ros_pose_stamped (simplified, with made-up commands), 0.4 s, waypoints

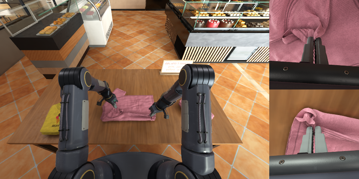R 459 -132 831, 0 32 -95, -38 87 30, 3. L 526 158 842, -8 -25 -96, 61 75 -25, 2. Base. Head 0 49. Camera 52 0 1593, 66 0 -75, 0 -100 0
right_pose: {position: {x: 0.4589, y: -0.1320, z: 0.8310}, orientation: {x: -0.192, y: 0.968, z: 0.160, w: 0.032}}
right_gripper: {position: 0.0034}
left_pose: {position: {x: 0.5259, y: 0.1575, z: 0.8423}, orientation: {x: 0.324, y: 0.937, z: -0.134, w: 0.004}}
left_gripper: {position: 0.0024}
base: {forward: 0.0000, left: 0.0000, turn_left: 0.000}
head: {pan: 0.000, tilt: 0.850}

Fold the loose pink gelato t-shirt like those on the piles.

right_pose: {position: {x: 0.4662, y: -0.1333, z: 0.8252}, orientation: {x: -0.097, y: 0.980, z: 0.173, w: 0.020}}
right_gripper: {position: 0.0026}
left_pose: {position: {x: 0.5424, y: 0.1587, z: 0.8294}, orientation: {x: 0.265, y: 0.951, z: -0.157, w: -0.006}}
base: {forward: 0.0000, left: 0.0001, turn_left: 0.000}
head: {pan: 0.002, tilt: 0.850}
